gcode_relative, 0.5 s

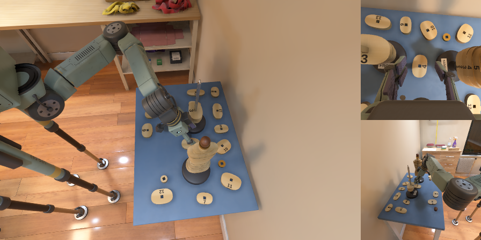R 660 -309 877, 41 -22 -88, -36 -93 7, 67. Base. Camera 465 -552 1518, 26 44 -86, 87 -49 1

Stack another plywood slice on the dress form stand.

G91 G1 X-1.2 Y0.0 Z-26.5 A2.6 B-1.7 C-4.9 S67.1
